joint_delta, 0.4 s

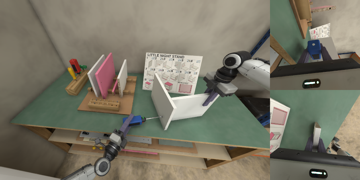R joints 74 48 -70 76 77 -95 101, 547 -346 150, 2 -1 -100, -97 -26 -1, 15. L joints -5 28 -50 101 80 32 29, 459 58 59, 92 -38 -1, 2 1 100, 42. Torso joints 392. Base. Head 6 43. Camera 152 8 586, 72 7 -69, 10 -100 0

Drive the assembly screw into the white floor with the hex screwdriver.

R501492498494506492502485 L505492494494488503500490 B500500500
